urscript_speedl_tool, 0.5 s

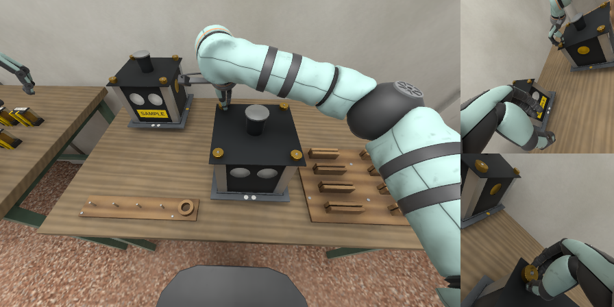R -19 305 414, 0 100 1, 16 -1 99, 11, tips 8 27 104, 18 53 105, 4 47 103. L -411 177 275, 0 100 0, -60 0 -80, 34, tips 13 -16 104, 18 -63 105, 3 -63 105. Base. Head 2 42. Camera 1301, -1 80 60, 100 1 0

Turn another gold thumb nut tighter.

speedl(in_tool([0.002, 0.001, -0.001, 0.00, 0.00, -0.02]), a=5) # right
rq_move(191) # right
set_thumb([-0.018, -0.037, 0.008]) # right
set_index([0.000, 0.028, 0.006]) # right
set_middle([-0.001, 0.016, 0.003]) # right
speedl(in_tool([-0.002, 0.001, 0.001, 0.00, 0.00, 0.00]), a=5) # left
rq_move(148) # left
set_thumb([0.000, 0.000, 0.000]) # left
set_index([0.000, 0.000, 0.000]) # left
set_middle([0.000, 0.000, 0.000]) # left
set_base([0.000, 0.000, 0.002])
set_head([0.00, 0.00])
